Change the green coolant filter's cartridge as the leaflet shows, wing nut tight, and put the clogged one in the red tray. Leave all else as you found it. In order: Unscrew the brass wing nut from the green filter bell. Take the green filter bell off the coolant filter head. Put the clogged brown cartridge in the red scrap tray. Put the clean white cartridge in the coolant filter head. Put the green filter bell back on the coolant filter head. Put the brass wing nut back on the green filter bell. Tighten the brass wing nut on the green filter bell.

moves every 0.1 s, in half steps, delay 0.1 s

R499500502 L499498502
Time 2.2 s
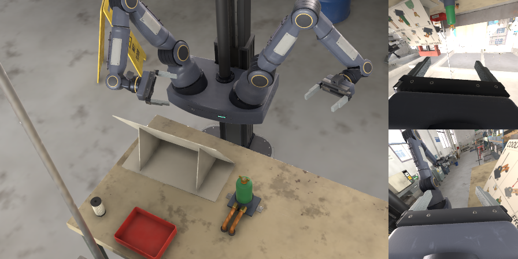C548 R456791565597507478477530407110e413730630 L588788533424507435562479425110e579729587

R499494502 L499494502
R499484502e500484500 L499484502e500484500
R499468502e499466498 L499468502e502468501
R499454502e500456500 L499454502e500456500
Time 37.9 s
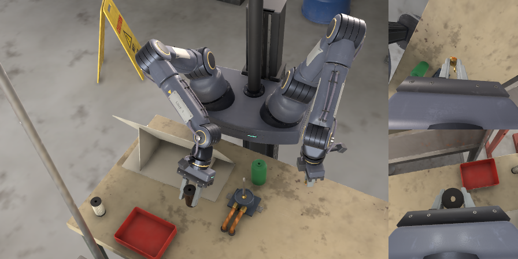C548 R467802443467582454418500558039e448722532 L569807462500600500509500400015e594700519

R403558491499510502500
R405560496499508502500e462536493
R409560499500508500500e460540495
R409560499500508500500
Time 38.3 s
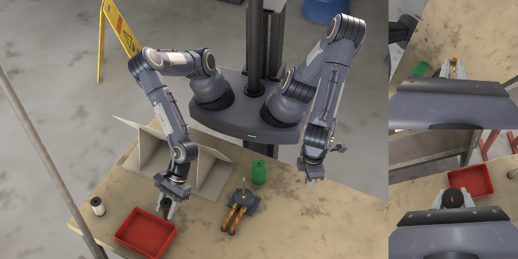C548 R447814441464582456423499563039e441729530 L569807462500600500509500400015e594700519

R418558497498506499500
R430556499
R448546500
R467530499
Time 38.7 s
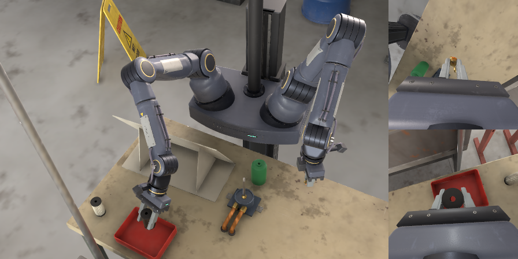C548 R430827440462582458425500567039e434737529 L569807462500600500509500400015e594700519

R483514501
hold
hold
R501498502
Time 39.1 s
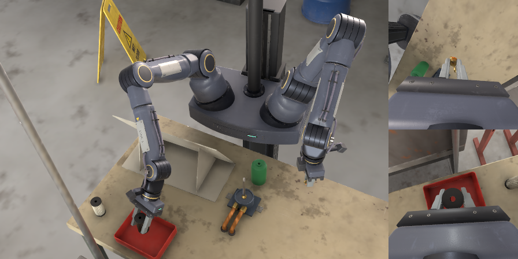C548 R425831440462582457425500566039e432740528 L569807462500600500509500400015e594700519

hold
hold
hold
R502498501
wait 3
R501518502
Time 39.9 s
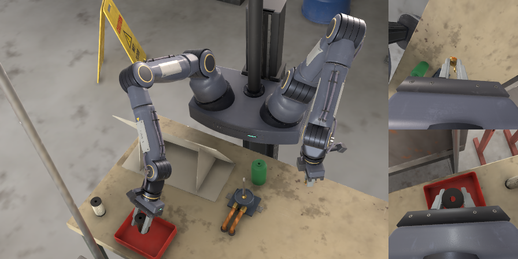C548 R425831439462582457425500567039e433740528 L569807462500600500509500400015e594700519

R501538502
R499550502
R499546502
R501540504
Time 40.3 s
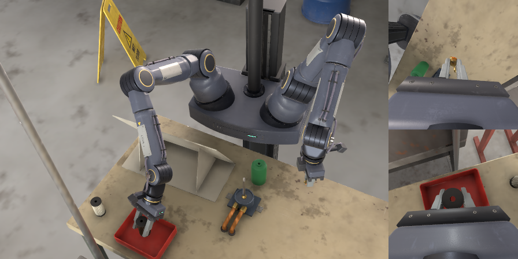C548 R425838439462582457425500567039e433743526 L569807462500600500509500400015e594700519

R499524504500500500531
R499512502e495516496
hold
hold
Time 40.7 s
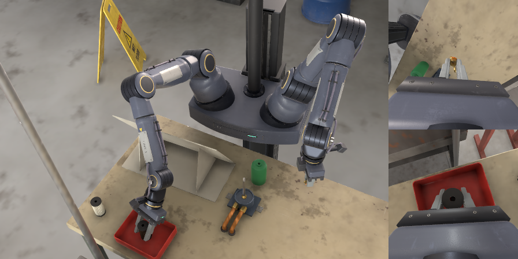C548 R425844439462582458425500566039e433747524 L569807462500600500509500400015e594701519

hold
hold
hold
hold
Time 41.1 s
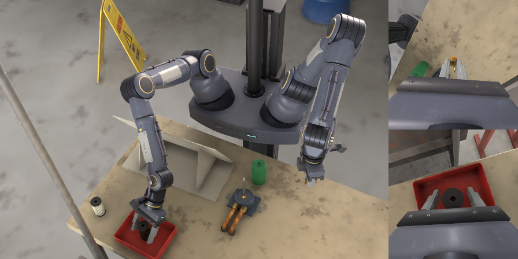C548 R425844439462582458425500566070e432747524 L569807462500600500509500400015e594701519

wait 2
R499480502
R499456502
R497428503
R491414510500504500500
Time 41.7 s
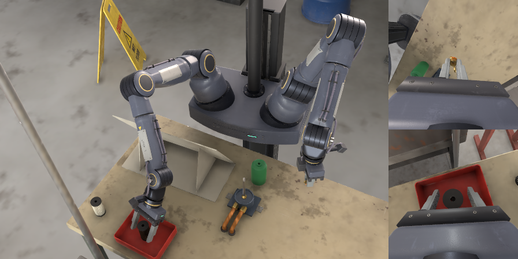C548 R425841439462582458425500567070e432745525 L569807462500600500509500400015e594701519

R462428531500510500500
R433456552500516500500e475470545
R413484565500520500500e468482545
R407502569500522500500e470488541
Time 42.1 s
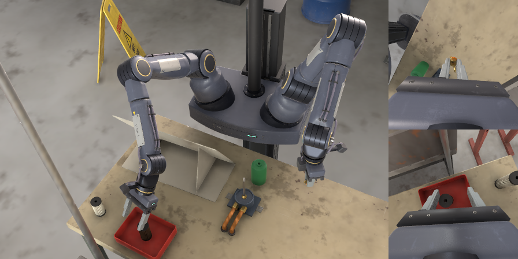C548 R418827445460582460430500571070e430736533 L569807462500600500509500400015e594701519

R409512572500522500500e471494535
R412512568500522500500e474498534
R414510567500522500500e476498533
R425508558500518500500e480502526
